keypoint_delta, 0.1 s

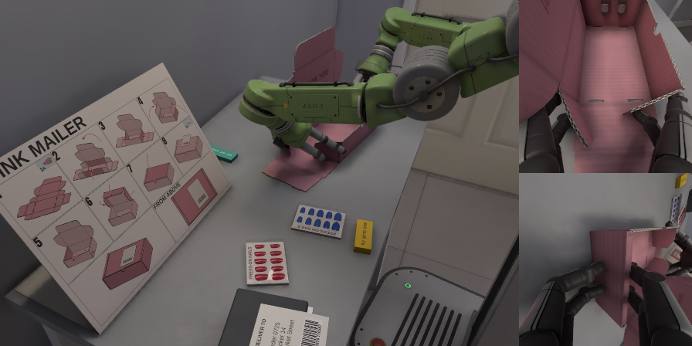R 268 577 1058, -41 75 -53, -45 -67 -59, 7, tips 19 -8 141, 18 15 145, -18 16 146, -18 -9 140. L 115 584 892, 44 73 52, 77 -1 -64, 126, tips 19 93 137, 18 -57 147, -18 -47 148, -18 52 146. Base. Camera 612, 0 60 80, 100 0 0

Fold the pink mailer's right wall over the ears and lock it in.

R499516500496491490502499499t500512495i500471483m500470483r500522491 L508514499494500506504498498t502497502i500508501m501503501r500495502 B500500500
